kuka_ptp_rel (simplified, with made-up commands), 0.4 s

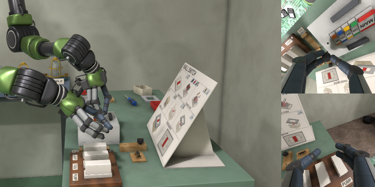R joints 12 -5 90 62 -59 35, 600 -220 143, 82 0 -57, 0 -100 0, 37, tips 0 -28 145, 12 27 146, -12 26 146. L joints -33 8 87 138 92 107, 517 33 121, 23 -8 -97, 33 94 0, 13, tips 0 13 144, 12 -17 146, -12 -17 146. Torso joints 823. Base. Camera 887 -1170 468, -19 96 -22, 98 20 2

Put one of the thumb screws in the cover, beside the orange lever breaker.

R: GRIP(37.7)
L: PTP_REL {A1 -0.22, A2 -0.74, A3 0.10, A4 0.01, A5 -0.33, A6 0.59}
L: GRIP(0.0)
